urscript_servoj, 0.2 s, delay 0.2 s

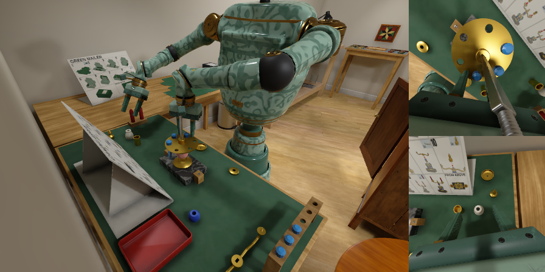R joints 22 62 -31 110 65 -63 -141, 504 -350 133, 57 15 -81, 25 -97 0, 68. L joints 88 7 -102 89 109 -92 -40, 429 -22 142, 0 0 -100, 50 -87 0, 38. Torso joints 352. Base. Camera 830 487 546, -59 -60 -54, -73 69 3
servoj([0.3891, 1.0845, -0.5412, 1.9212, 1.1309, -1.1008, -2.4659]) # right
rq_move(96) # right
servoj([1.5351, 0.1248, -1.7846, 1.5489, 1.9021, -1.5985, -0.6901]) # left
rq_move(167) # left
set_torso([0.352])
set_base([0.000, 0.000, 0.0000])

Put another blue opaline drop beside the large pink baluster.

servoj([1.5984, 0.1603, -1.7699, 1.6283, 1.9641, -1.6324, -0.6466]) # left
set_base([0.000, 0.000, -0.0002])
